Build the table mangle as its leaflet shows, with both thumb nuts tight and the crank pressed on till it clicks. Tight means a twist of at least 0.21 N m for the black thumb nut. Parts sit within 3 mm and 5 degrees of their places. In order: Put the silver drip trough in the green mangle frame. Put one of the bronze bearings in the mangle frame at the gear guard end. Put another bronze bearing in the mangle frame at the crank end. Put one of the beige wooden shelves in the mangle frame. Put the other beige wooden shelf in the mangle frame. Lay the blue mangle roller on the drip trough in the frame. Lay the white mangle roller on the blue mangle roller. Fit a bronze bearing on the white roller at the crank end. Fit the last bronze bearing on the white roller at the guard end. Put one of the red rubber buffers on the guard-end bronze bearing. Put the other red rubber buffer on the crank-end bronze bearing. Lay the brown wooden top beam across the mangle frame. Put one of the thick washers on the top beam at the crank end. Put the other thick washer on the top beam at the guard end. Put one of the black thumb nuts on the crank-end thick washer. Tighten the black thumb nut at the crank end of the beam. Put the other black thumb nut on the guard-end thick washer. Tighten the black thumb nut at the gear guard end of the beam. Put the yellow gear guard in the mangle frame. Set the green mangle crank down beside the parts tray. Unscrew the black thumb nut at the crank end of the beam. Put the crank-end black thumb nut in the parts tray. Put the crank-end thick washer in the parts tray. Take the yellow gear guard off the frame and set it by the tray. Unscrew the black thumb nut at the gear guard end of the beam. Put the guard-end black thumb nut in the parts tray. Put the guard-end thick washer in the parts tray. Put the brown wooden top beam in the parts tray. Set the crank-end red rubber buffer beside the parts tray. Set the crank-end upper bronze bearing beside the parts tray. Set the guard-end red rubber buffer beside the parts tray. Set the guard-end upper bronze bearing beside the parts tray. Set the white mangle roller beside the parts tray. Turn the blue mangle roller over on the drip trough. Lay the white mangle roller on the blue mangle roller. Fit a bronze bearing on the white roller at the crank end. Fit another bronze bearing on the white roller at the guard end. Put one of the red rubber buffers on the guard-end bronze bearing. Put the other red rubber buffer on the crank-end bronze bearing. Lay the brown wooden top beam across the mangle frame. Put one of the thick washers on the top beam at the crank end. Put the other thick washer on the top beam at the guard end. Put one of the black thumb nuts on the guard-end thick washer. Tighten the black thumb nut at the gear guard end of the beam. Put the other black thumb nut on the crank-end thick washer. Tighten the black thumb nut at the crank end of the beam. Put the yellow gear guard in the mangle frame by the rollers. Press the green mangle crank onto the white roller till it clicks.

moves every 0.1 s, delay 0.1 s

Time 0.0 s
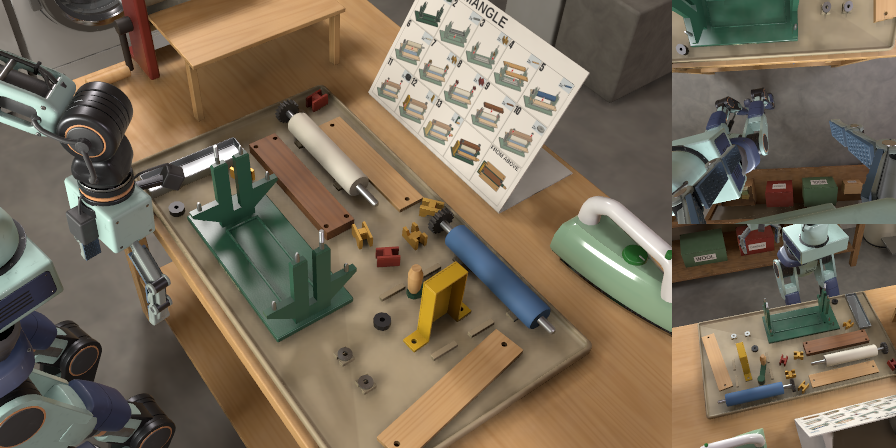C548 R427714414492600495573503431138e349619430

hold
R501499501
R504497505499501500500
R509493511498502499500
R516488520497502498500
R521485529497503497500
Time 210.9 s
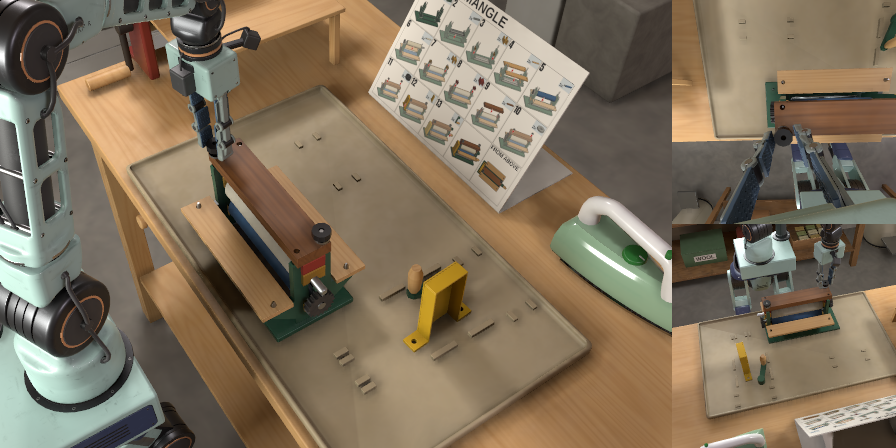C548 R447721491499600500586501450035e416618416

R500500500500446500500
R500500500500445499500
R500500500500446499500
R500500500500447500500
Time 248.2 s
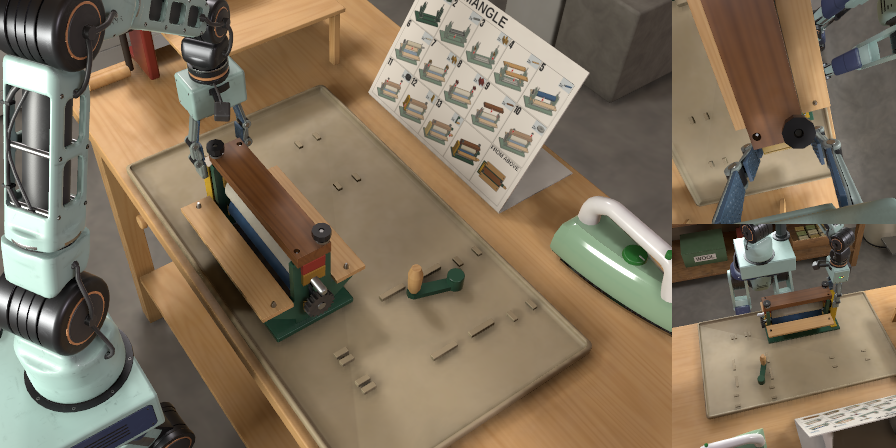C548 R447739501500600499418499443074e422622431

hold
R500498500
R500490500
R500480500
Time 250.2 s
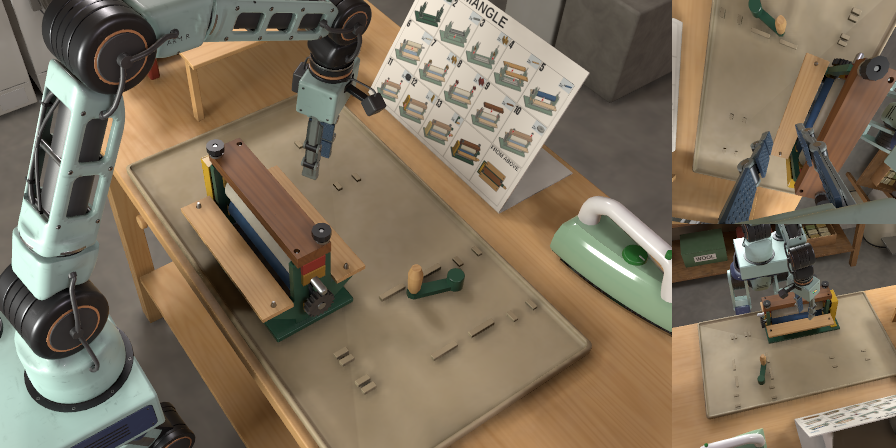C548 R494725483486599504469500405042e439626427

R543525483501486502500
R543525483501486502500
R543525483501486502500
R543525483500486502500
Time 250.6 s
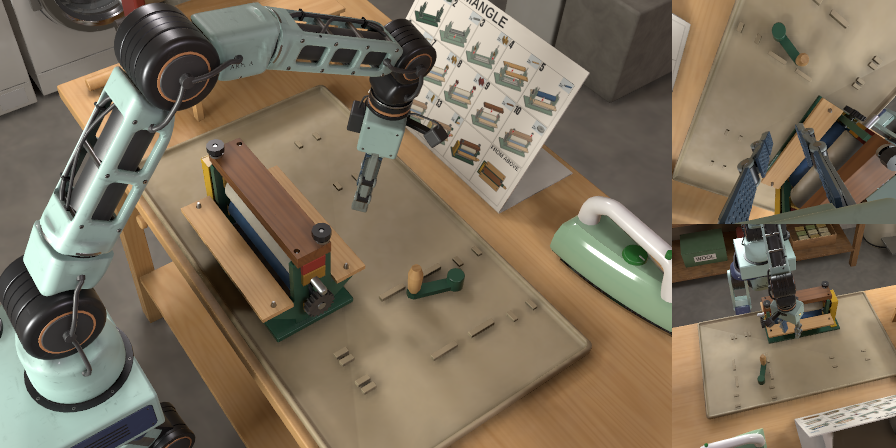C548 R515737475481598502492500400042e456636430

R542524483500486502500
R542524483500486502500
R543525483500487502500
R543525483499487502500
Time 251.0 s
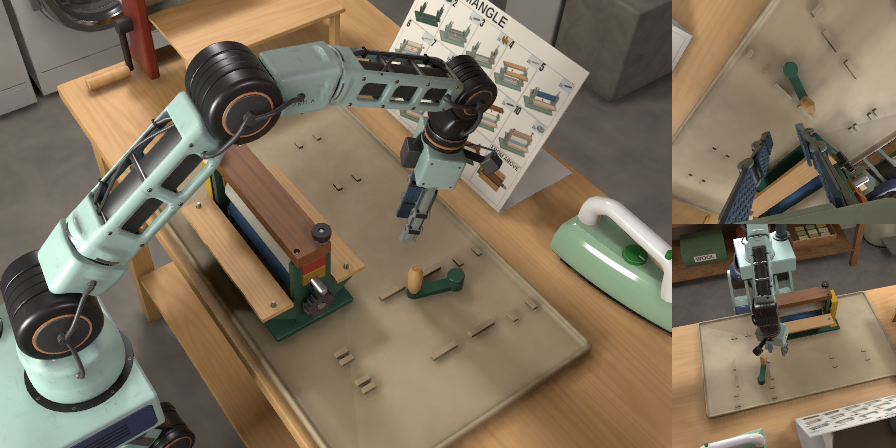C548 R531746468477597498510501401042e472651432

R539523485499487502500
R533519488500489502500
R525515490500492501500
R518512493500494500500
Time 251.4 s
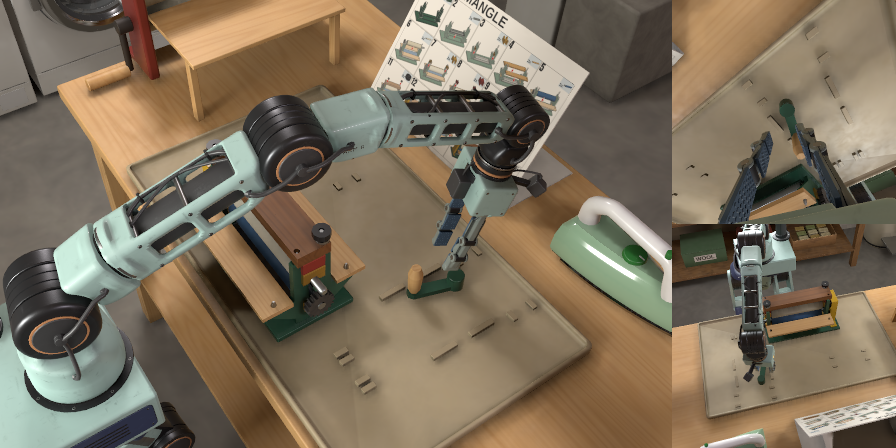C548 R546755462474596494526501404042e485671432

R510508497500497500500
R505505499
R502503499
R501502500
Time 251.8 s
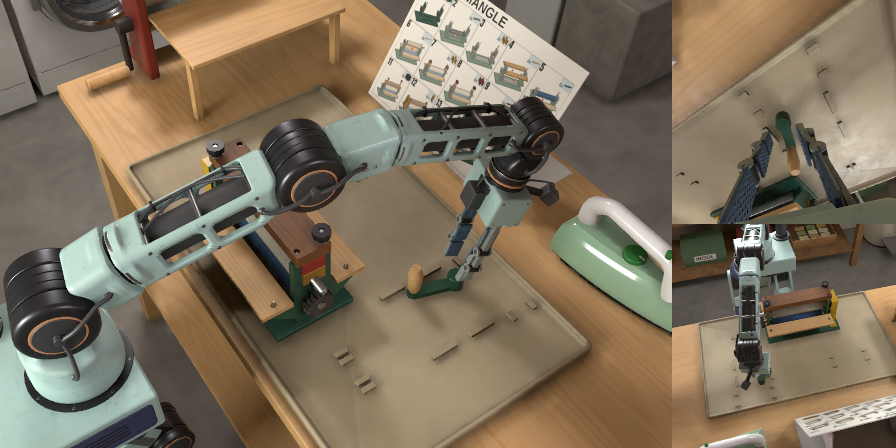C548 R548758461473596493529501404042e487676432

R500501500
hold
hold
R500508500
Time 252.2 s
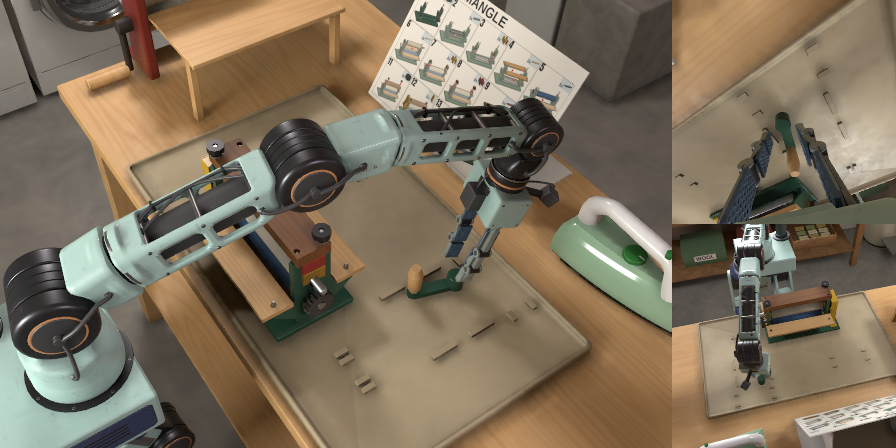C548 R548758461474596493529501404042e487676432

R501517501
R500522500499500500500
R500521500
R500515500500500499500
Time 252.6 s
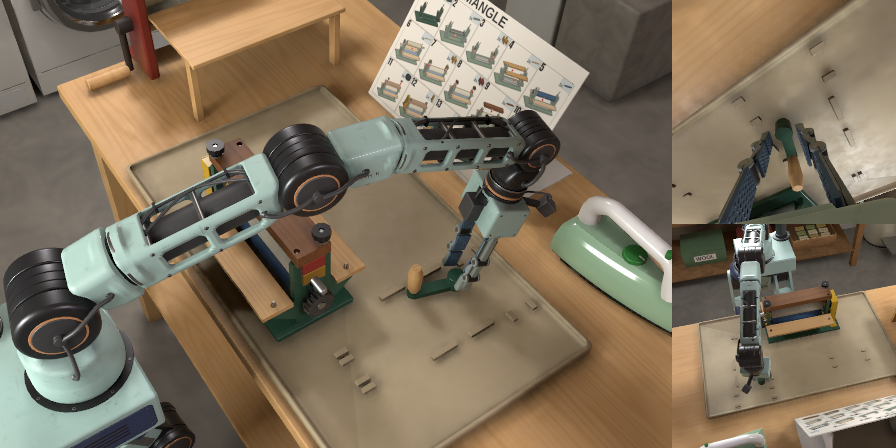C548 R548767461474596492529500404042e488680433

R500509500
R501504500
hold
R500501500
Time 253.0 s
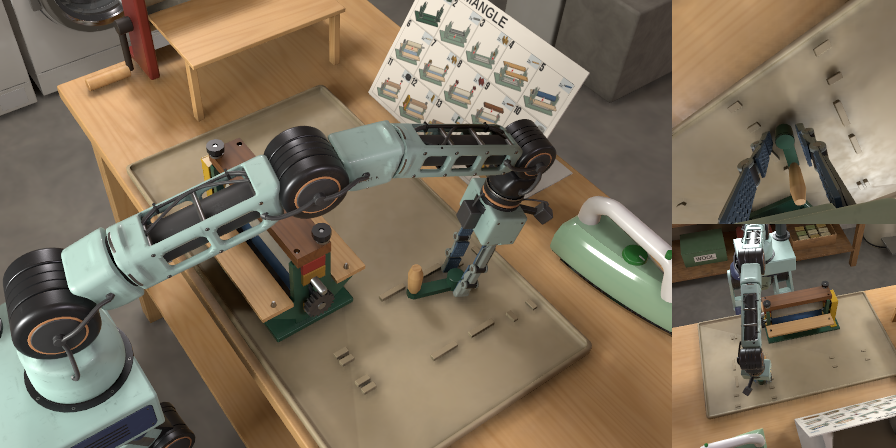C548 R549769461474596492529500404042e488680433

R500500500500501500460
R500500500500501500460
R500500500500500500460
R500500500500500500464
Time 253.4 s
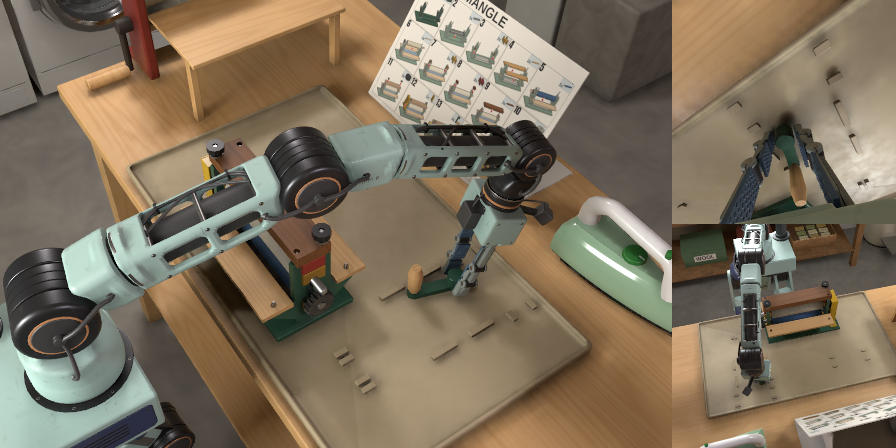C548 R549769461474596493528500404030e488680433

hold
hold
R500499500
R499493500
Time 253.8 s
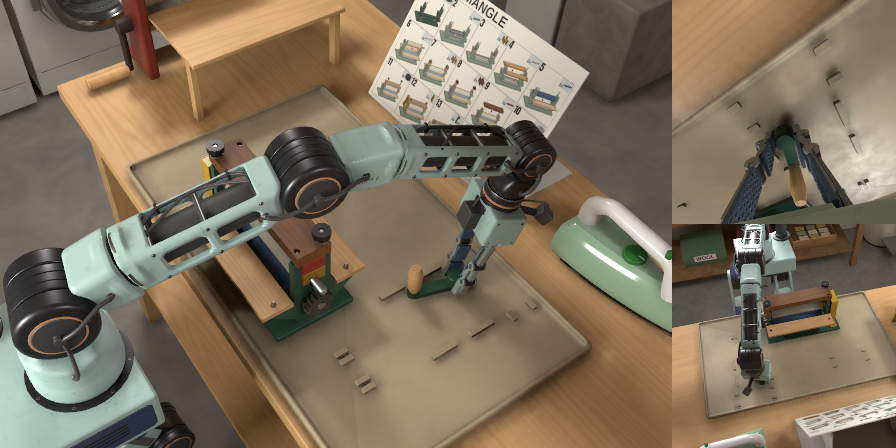C548 R549769461474596493528500404029e488680433

R498487499500499500500
R497484497503496501500
R495485496506493503500
R493486494509491505500
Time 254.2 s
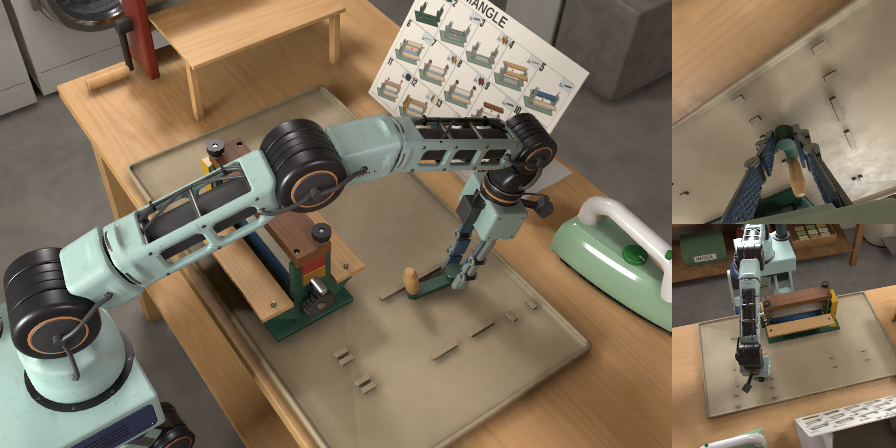C548 R547763460473596495533505406029e487675431

R491488493512489505500
R488491492513487505500
R487492490513487504500
R487494491513488504500
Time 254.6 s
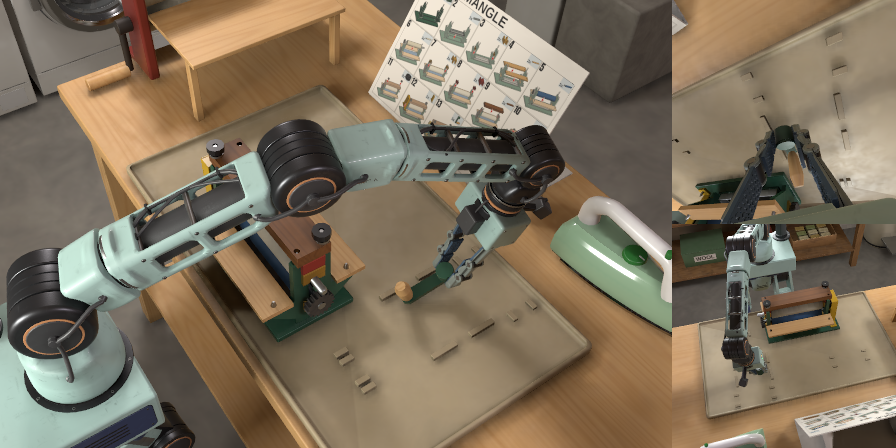C548 R542759457466594510551527418029e487668422

R487495490513488504500
R487495490513488503500
R487495490514488502500
R486495489514488502500
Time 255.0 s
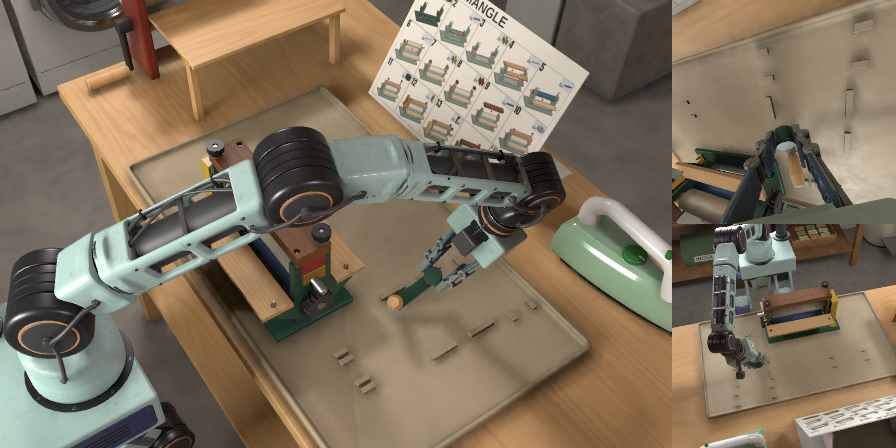C548 R536757452461589522563544436029e486662412

R487495489514488502500
R487495490515488501500e500497472
R487496490515489501500
R487496489515489500500
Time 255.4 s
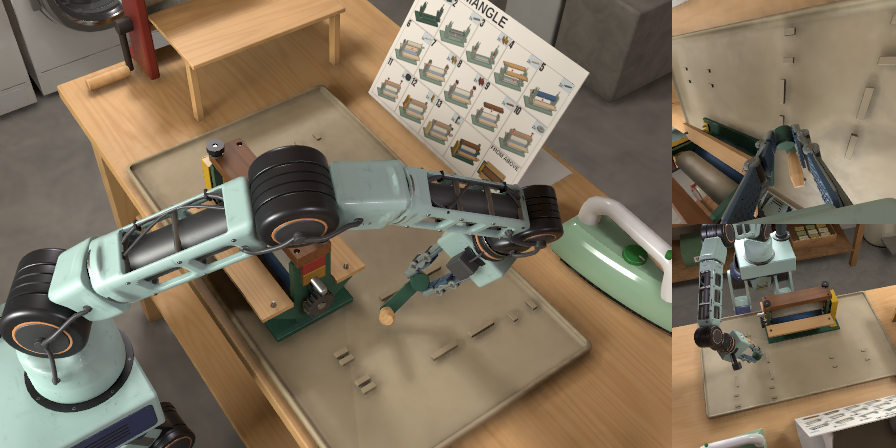C548 R531755448456584533571555456029e486660400

R487495490515490500500
R486495490515490499500
R487495490515490499500
R487495490516490498500
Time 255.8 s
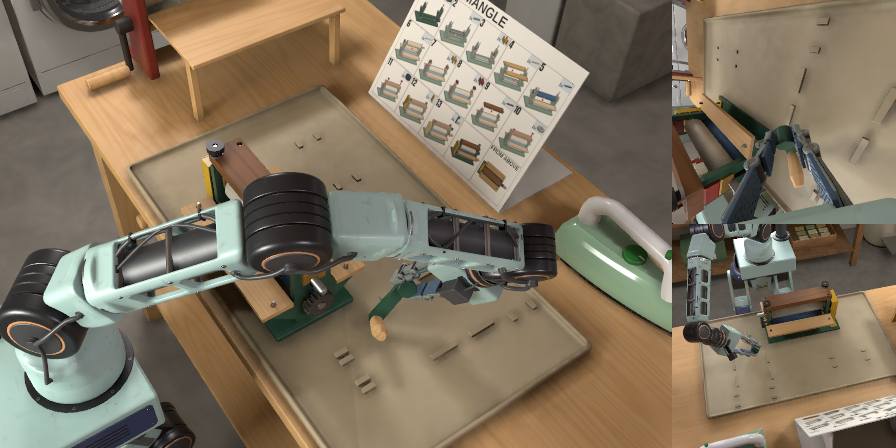C548 R526753444452576544577561481029e484659390

R487496490516490498500
R487495490515491497500
R487495490516492497500
R487495490516492497500
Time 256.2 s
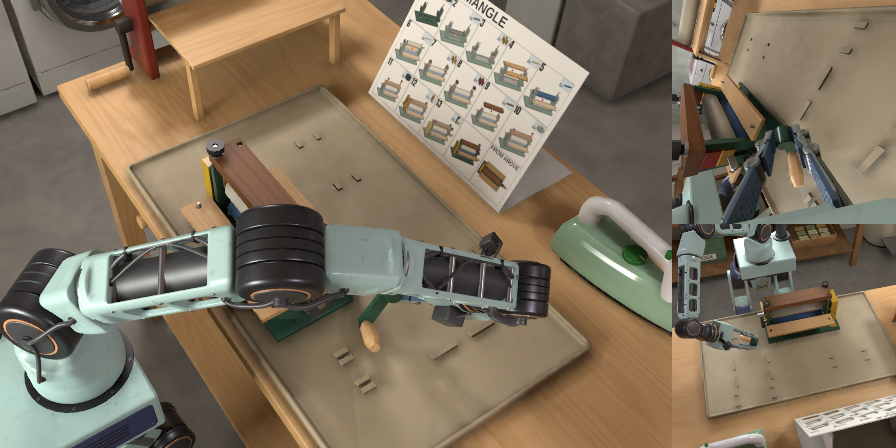C548 R519751439448565556582557509029e483660380

R487496489516492496500
R486496490516492496500
R487495490516493496500
R487495490516494495500
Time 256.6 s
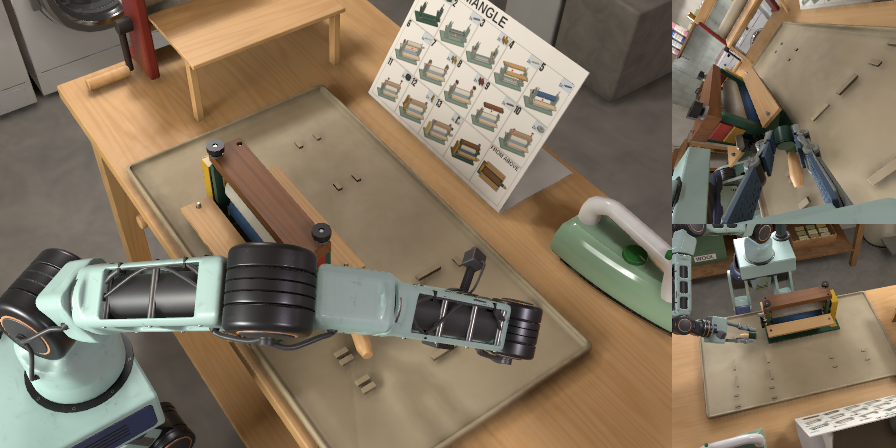C548 R514749436446555564583548528029e481662370

R487495490517494494500
R487495490517494494500
R487496489517495494500
R487495489517496494500
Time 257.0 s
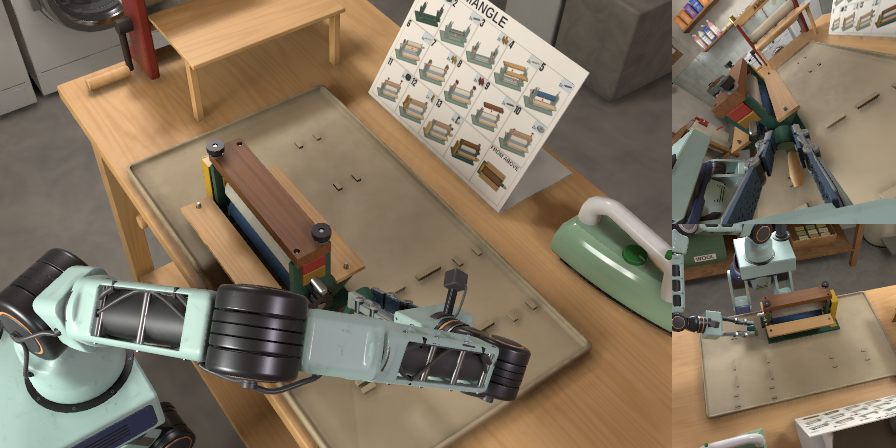C548 R509747431446543572584530545029e478666359

R486495490517496494500
R487495490516496493500
R488496491515497493500
R489498491513498494500
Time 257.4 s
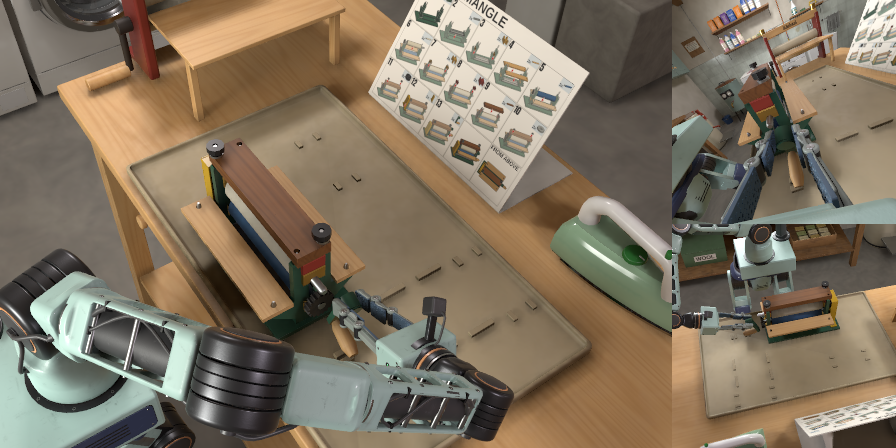C548 R502745427446529579583506555029e474671349

R489499493510498496500
R491501499506499498500
R492501506
R495501507500499500500
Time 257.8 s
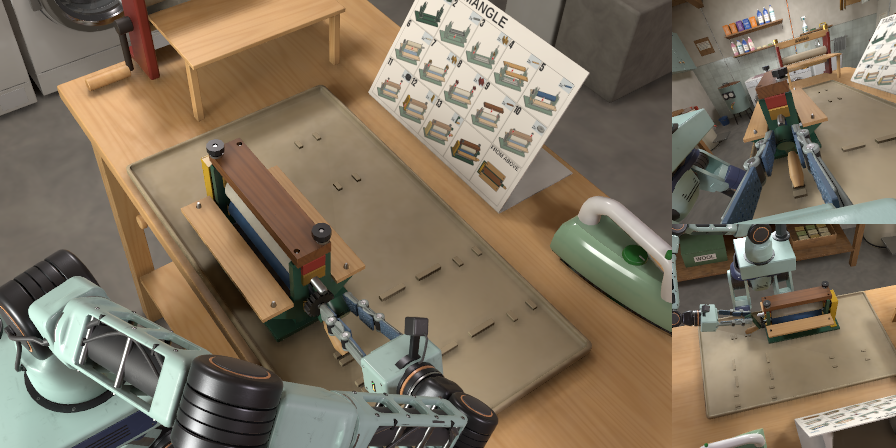C548 R499745427446525580583500556029e472673345

R498500505
R499500503500500500500
hold
hold
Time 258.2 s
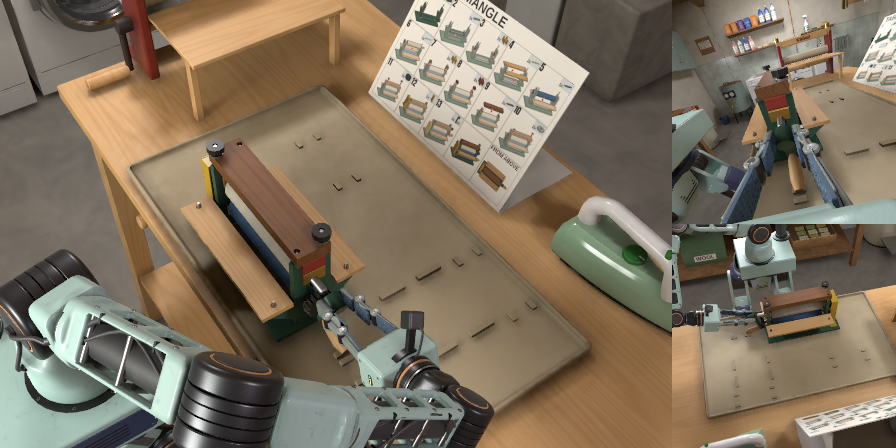C548 R498745428446525580583500556029e472673346

R503499495
R507497490
R511494489498501498500
R513491492494501496500
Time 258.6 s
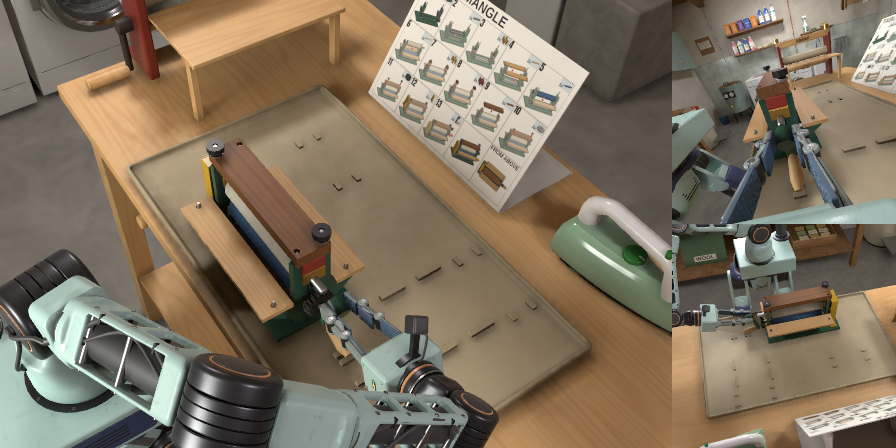C548 R502743424447528580583499556029e471672346

R513494495490502494500
R513500496486503491500
R513503495485504490500
R513502495484504490500
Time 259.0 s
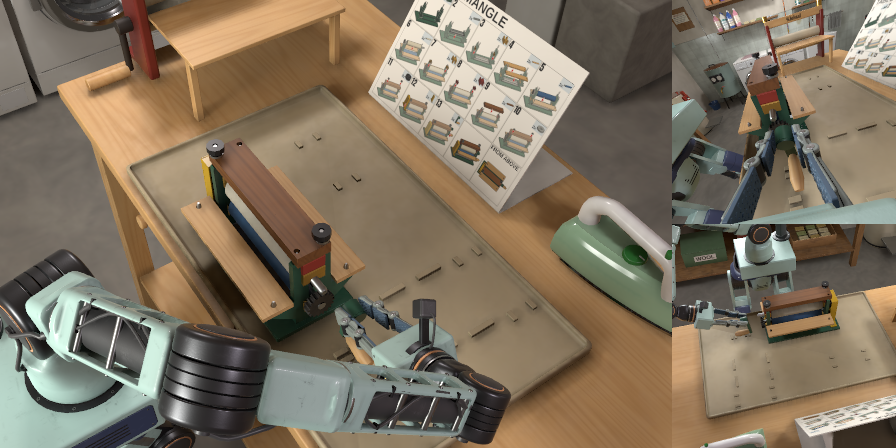C548 R507743422455550574586500552029e468661350

R514502495484504491500
R513502495483503491500
R514502495483503491500
R513502495483503491500
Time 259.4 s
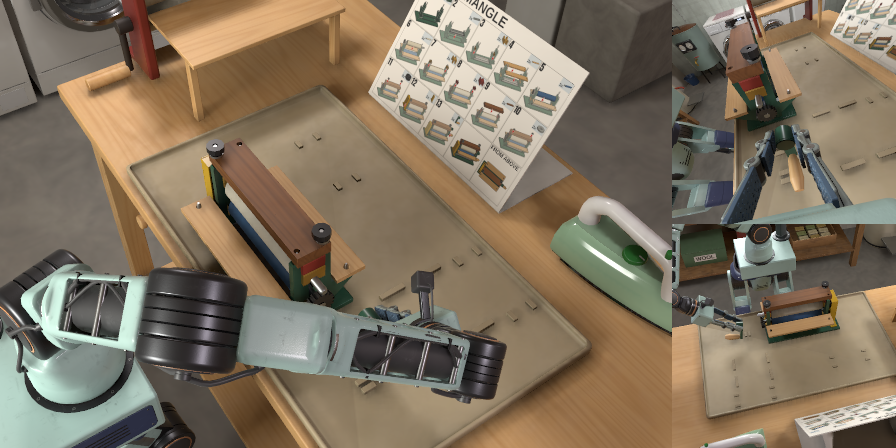C548 R513744420466570562588501548029e464649359

R513503495484504491500
R513504495483504491500
R512505495483503491500
R512506496483503492500
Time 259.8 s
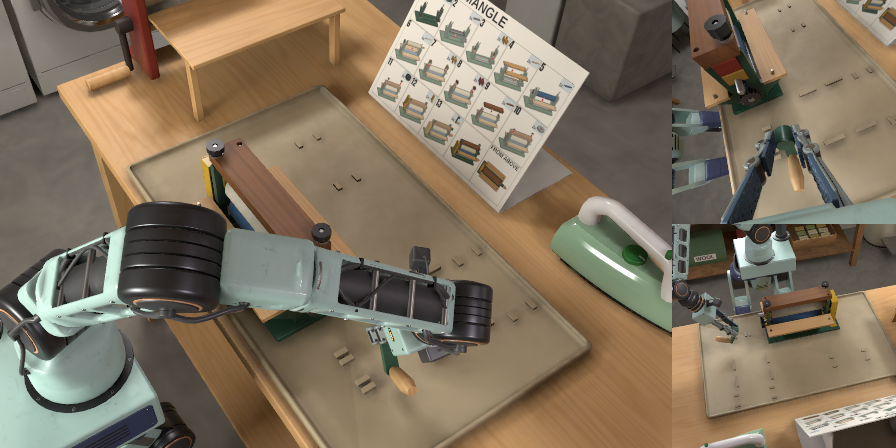C548 R518746418479587544590500543029e460639369

R511507495483504492500
R511508496482504492500
R509510496482503493500
R508510497482503493500
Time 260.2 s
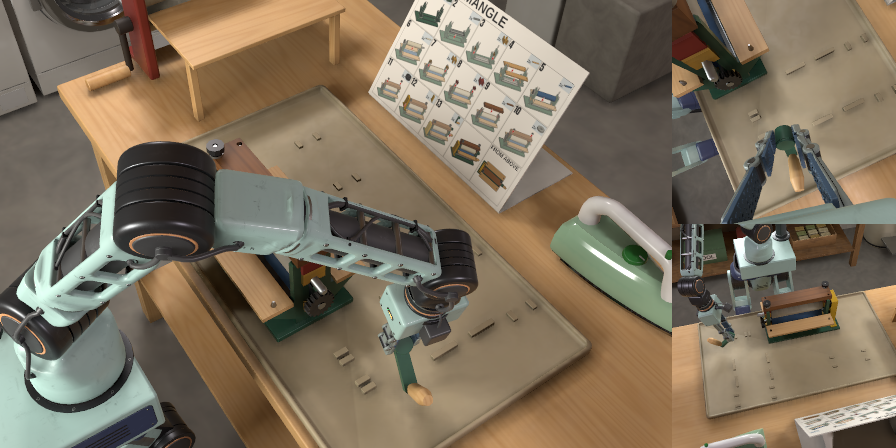C548 R522751416490597520592501538029e458634381

R507511497482504493500
R506511497482504493500
R504512498482503493500
R504512498482503493500
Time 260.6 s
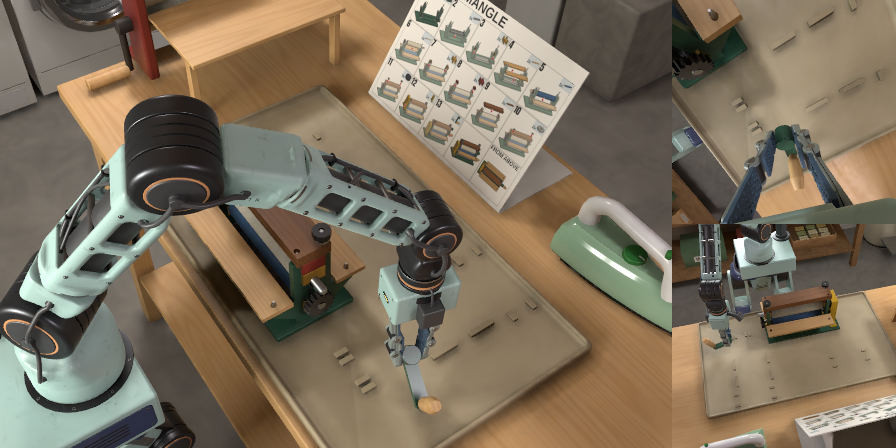C548 R525757415502600491595501532029e459632394

R503512499482504494500
R502512499482504495500
R501512499483503495500
R500511499484503495500
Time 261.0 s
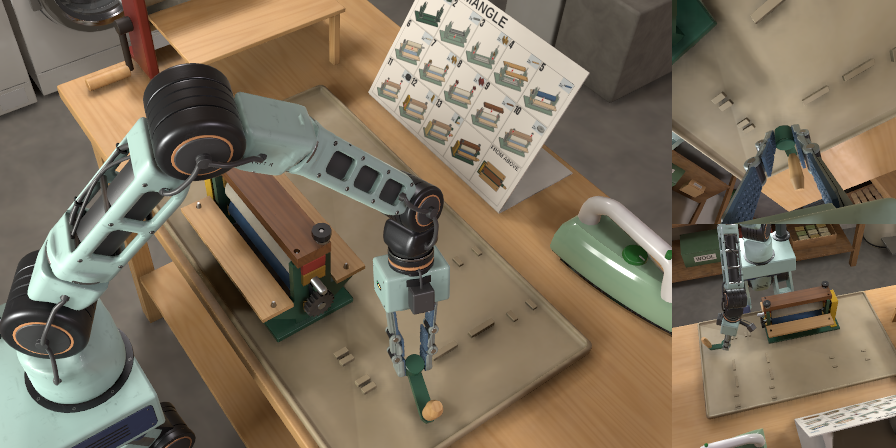C548 R526761414508595468596501528029e463635408

R500509498487502496500
R500507499490502497500
R500506499
R500506500498500500500
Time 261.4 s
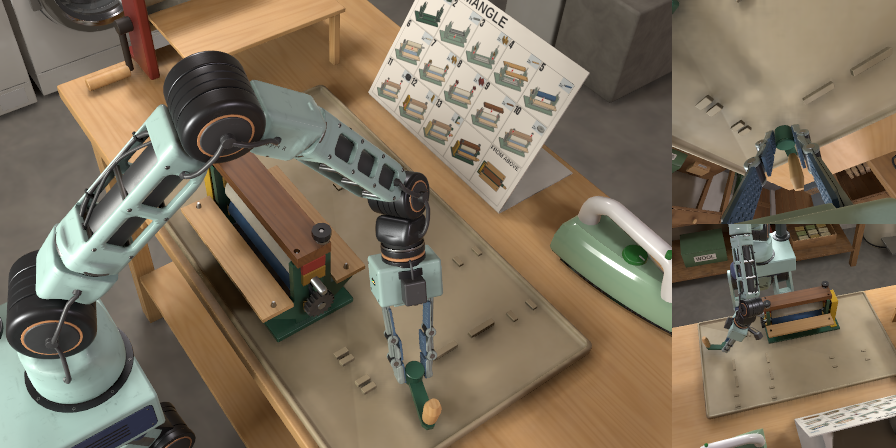C548 R526765414511589455597501525029e466639416

R500504499
R500503500
hold
hold
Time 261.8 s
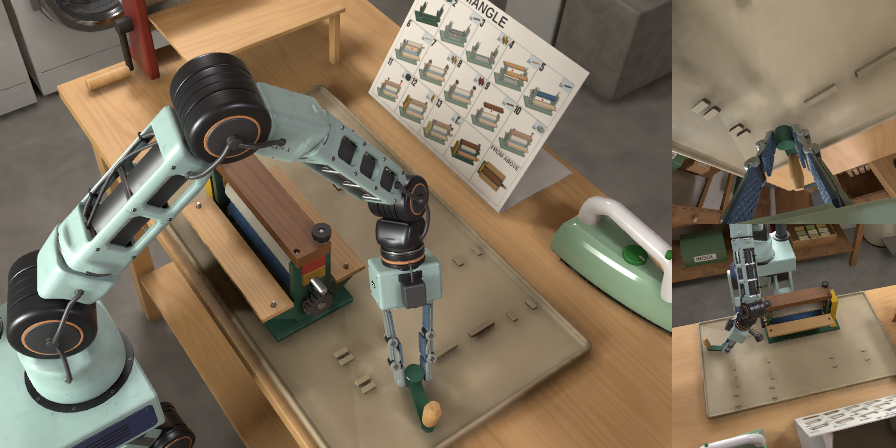C548 R526766414511588454597501525029e467640416

hold
R499500501499500500500
R499502501
R499504501498500500500
R500504502
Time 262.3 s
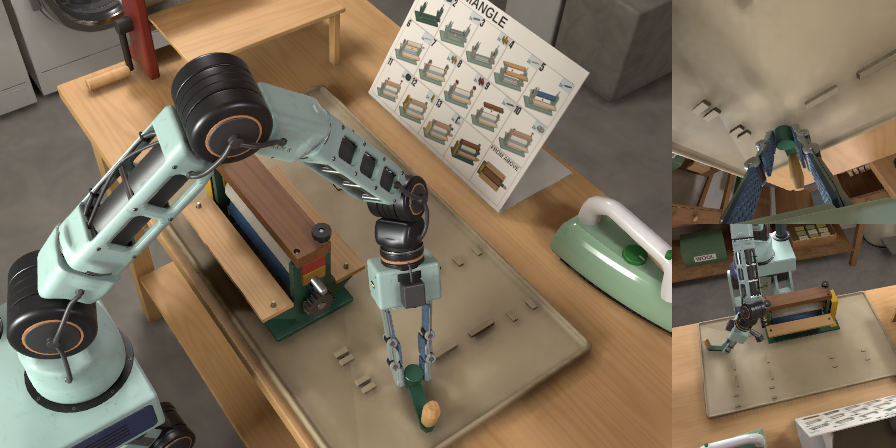C548 R526767414510587453597502525029e467640417

R500504502498500500500
R500504502
R499504502499500500500
R500503502
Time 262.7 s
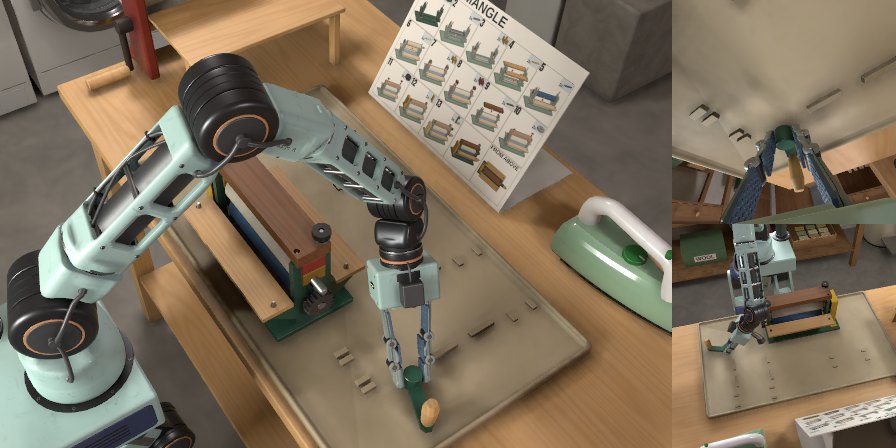C548 R526769415510587451597502525029e468642419

R500502501
R500500500
hold
hold
hold
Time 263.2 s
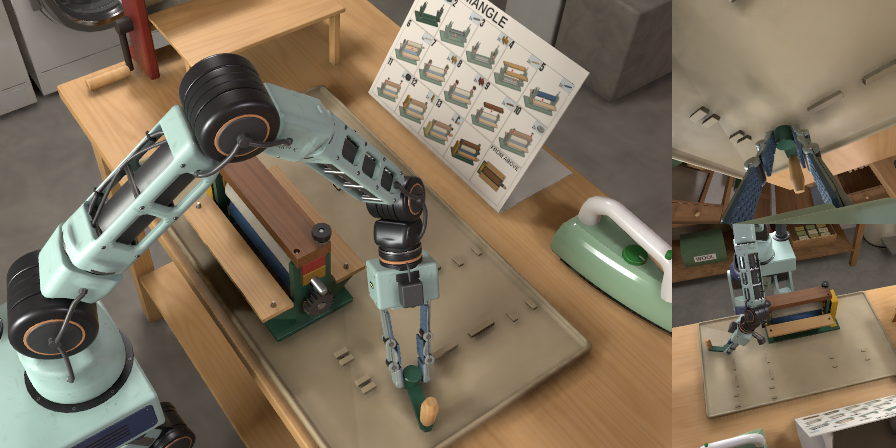C548 R526769415511586451597502525029e468642420

hold
hold
R500500500500500500514
R500500500500500500513
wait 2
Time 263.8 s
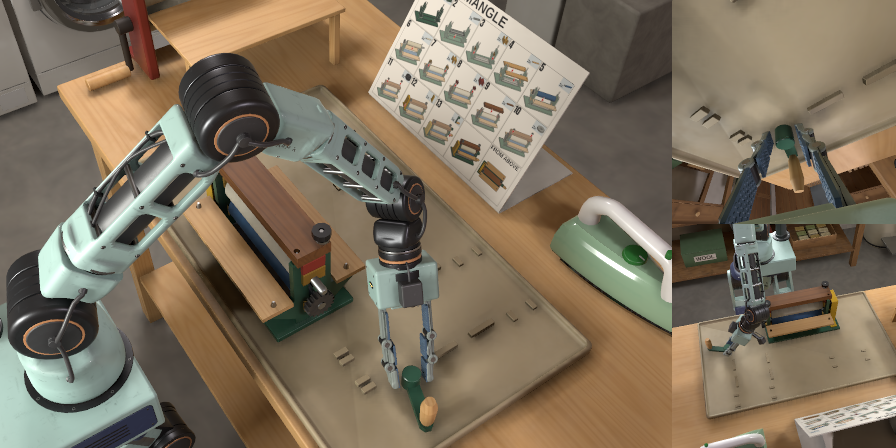C548 R526769415511586451597502525042e468642420

R501498500
R501490500
R500481500501502499500
R499479500503508496500
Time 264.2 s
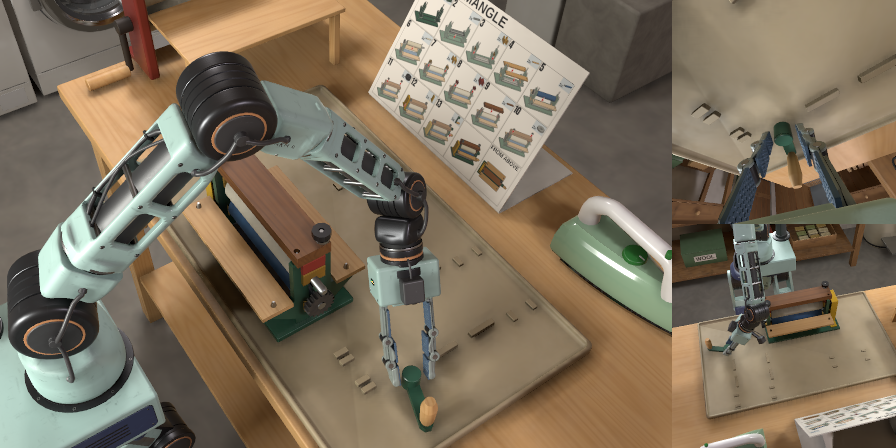C548 R526765415511587451597501524042e466640418

R499482500505513494503
R500484500505516493503
R500483499505517492503
R500482500505517492496
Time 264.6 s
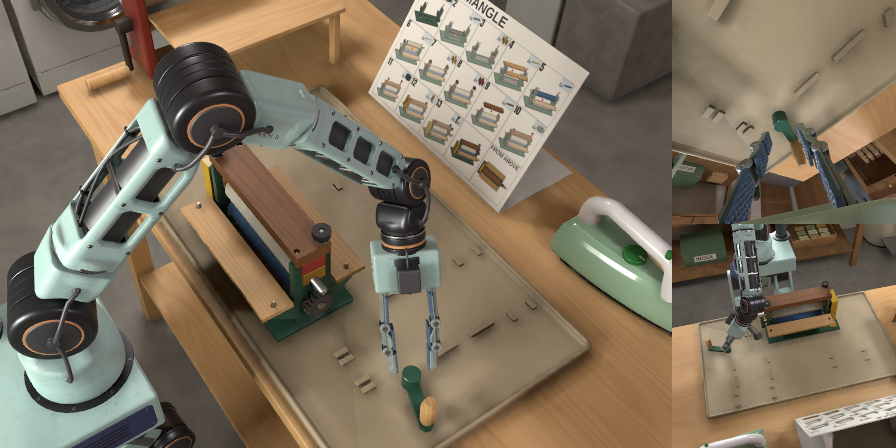C548 R526756415510589456599488498045e461635416

R500483500505517493500
R500483500505517494500
R500483500505517494500
R499483501505517493500
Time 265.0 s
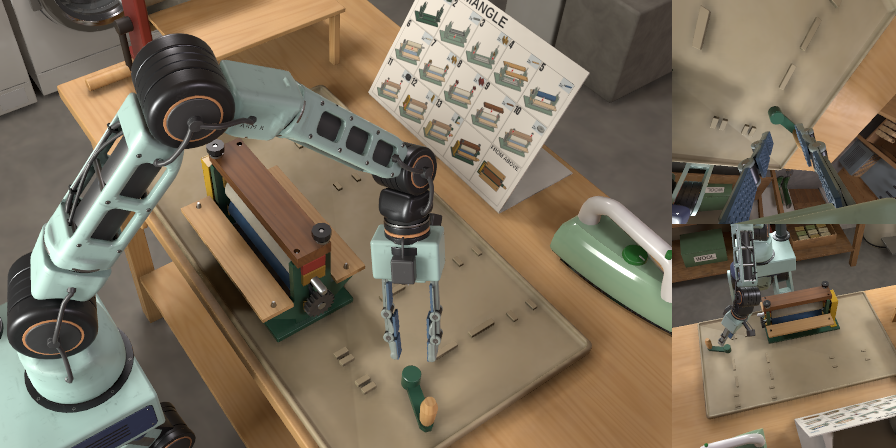C548 R526749415508591460595481475041e457632414

R498483501505517493500
R497483502505517494500
R497483503505517495500
R496484504505517495500
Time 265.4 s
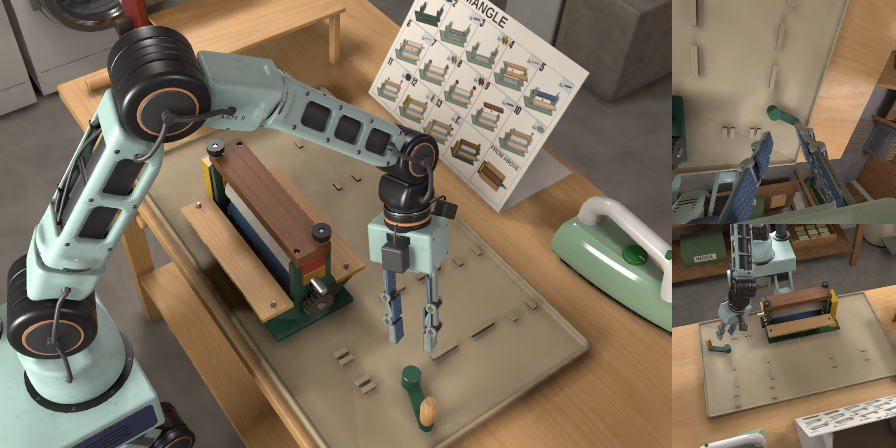C548 R525742416507593465583475450041e451628413

R495484505504517495500
R494485505504517495500
R494486506505518495500
R492487507505518495500
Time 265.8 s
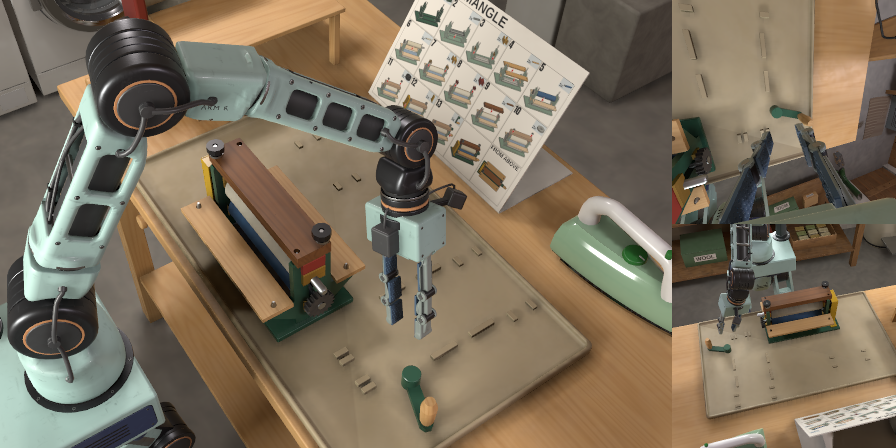C548 R522735418506595470564473429041e446625412

R491487508505518495500
R490488509505518496500
R490489509504518496500
R490490509504518496500
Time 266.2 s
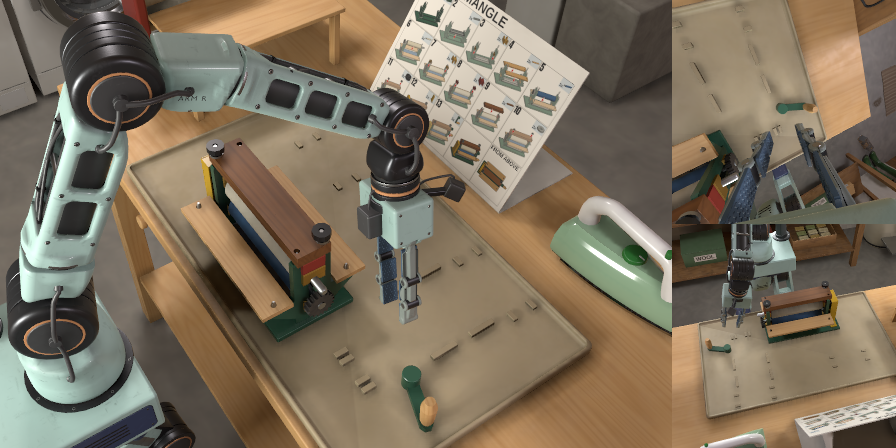C548 R518730423506597475537474411041e441623411

R489491510504518497500
R489492510505518497500
R489492511505518497500
R488492511504518497500
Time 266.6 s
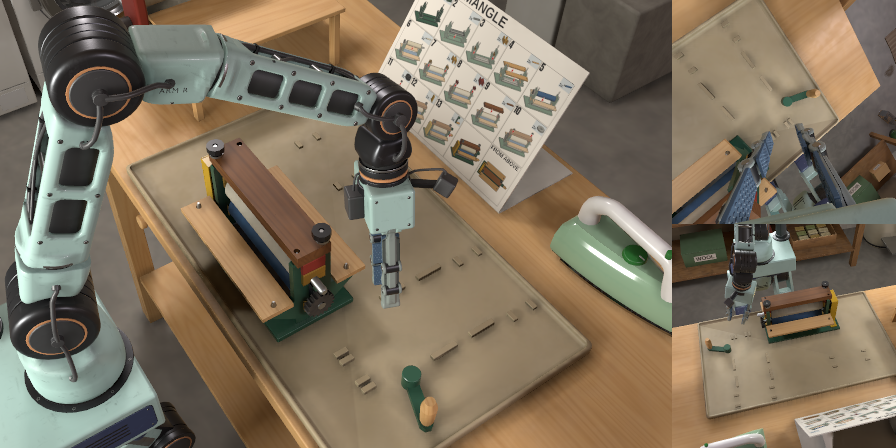C548 R514726427505598479514479403041e436621411

R488493511504518498500
R488493510504518498500
R488492510504518498500
R488492511504518498500
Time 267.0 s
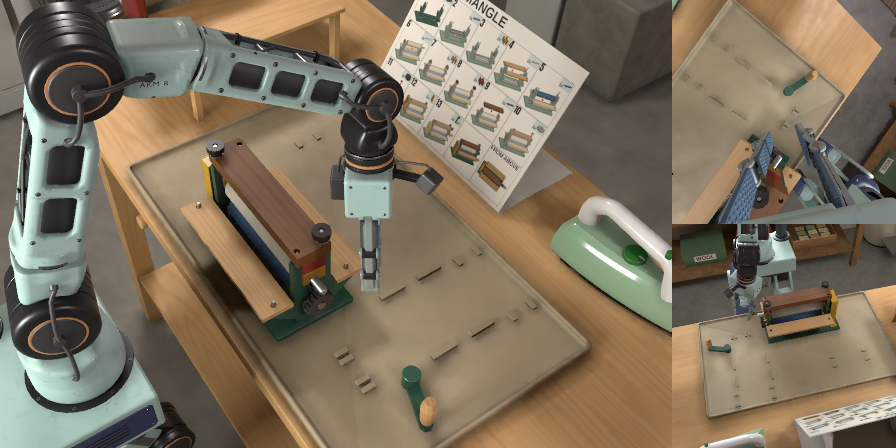C548 R508723431503599484486484402041e431620410

R489493511505518498500
R489493510504518499500
R488493510504518499500
R488493511504518499500
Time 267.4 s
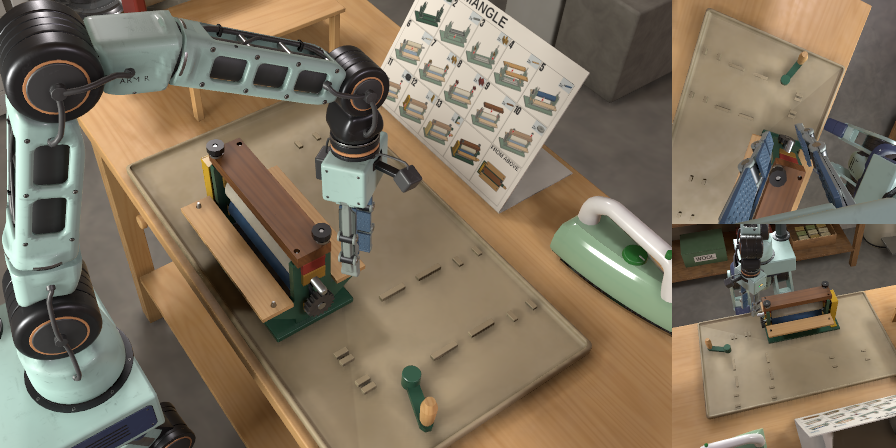C548 R503719436502599490456492410041e427618409

R488493511504519499500
R489492511504519500500
R489492511504518500500
R489492511504518500500
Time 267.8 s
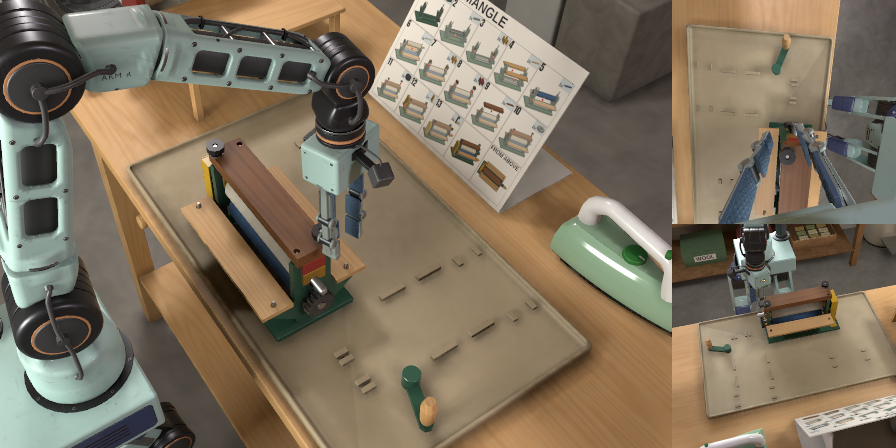C548 R498716441501600494436496424041e423618407

R488493510504518500500
R489494510503517501500
R490494509503515501500
R492495507503512500500
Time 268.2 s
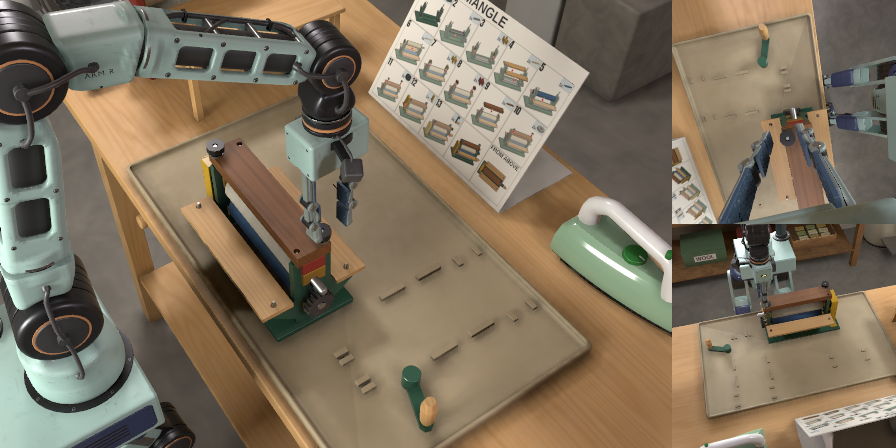C548 R494713445500600499418499442041e419617406

R494497504502509500500
R496499504
R497501504500502501500
R498502502
